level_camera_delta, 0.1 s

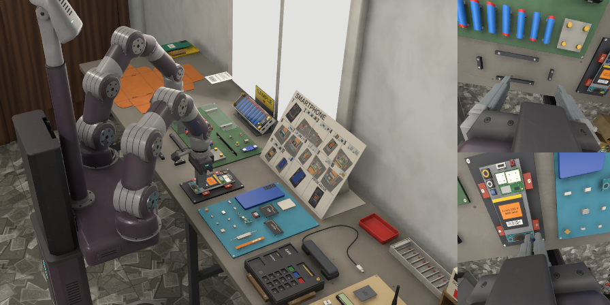R -94 1295 1654, -1 100 1, 47 1 -88, 8. L -199 1220 1922, 0 100 0, 46 0 -89, 94. Base. Camera 1354, 0 58 82, 100 0 0

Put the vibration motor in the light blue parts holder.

R528502463499500500492 L500500500500500500500 B500500500
